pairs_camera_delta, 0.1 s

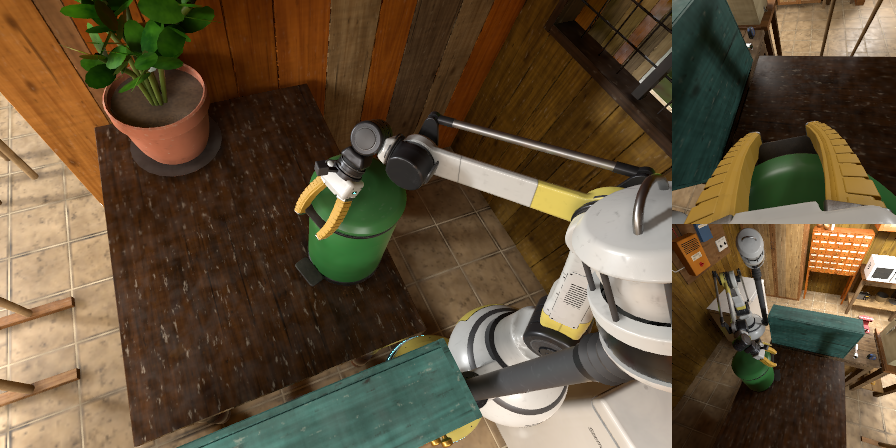R -61 -1 912, -52 69 50, -62 -71 34, 66. Camera 1157, 7 -48 -88

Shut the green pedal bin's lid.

position x=+0 y=+2 z=+4 rotation rx=-0.1 ry=+0.1 rz=+0.0 grip=-9
